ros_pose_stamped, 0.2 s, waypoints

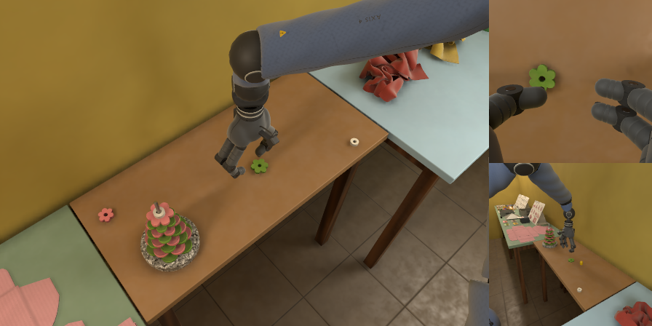R 448 -773 78, 1 3 -100, 67 74 2, 51, tips 0 -38 161, 15 36 162, -15 36 162. Base. Camera 378 -192 893, 8 -57 -82, -99 -13 0
pose: {position: {x: 0.4479, y: -0.7727, z: 0.0784}, orientation: {x: -0.359, y: -0.933, z: -0.014, w: 0.001}}
gripper: {position: 0.0511}
thumb: {thumb_x: 0.0000, thumb_y: -0.0378, thumb_z: 0.1609}
index: {index_x: 0.0152, index_y: 0.0360, index_z: 0.1623}
middle: {middle_x: -0.0152, middle_y: 0.0356, middle_z: 0.1621}
base: {forward: 0.0000, left: 0.0000, turn_left: 0.000}

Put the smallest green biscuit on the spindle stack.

pose: {position: {x: 0.4274, y: -0.8008, z: 0.0416}, orientation: {x: -0.366, y: -0.931, z: -0.003, w: 0.001}}
thumb: {thumb_x: 0.0000, thumb_y: -0.0383, thumb_z: 0.1613}
index: {index_x: 0.0152, index_y: 0.0364, index_z: 0.1624}
middle: {middle_x: -0.0152, middle_y: 0.0359, middle_z: 0.1622}
